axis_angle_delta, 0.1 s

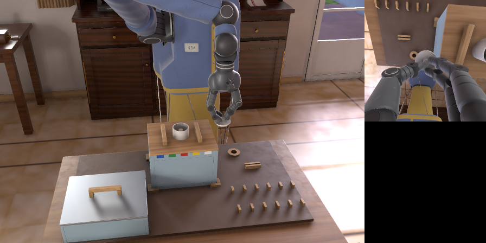R 690 -12 216, 1 1 -100, 1 -100 -1, 4, tips 0 -15 177, 15 15 179, -15 9 177. Base. Camera 1802 -282 893, -84 9 -53, 11 99 -1

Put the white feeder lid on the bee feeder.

position: 1.2 -4.7 1.8; rotation: -0.93 0.37 0.01 0.4; gripper: 0.0; thumb: 0.0 0.4 -0.2; index: 0.0 -0.5 -0.2; middle: 0.0 0.1 0.0
base: 0.0 0.0 0.0
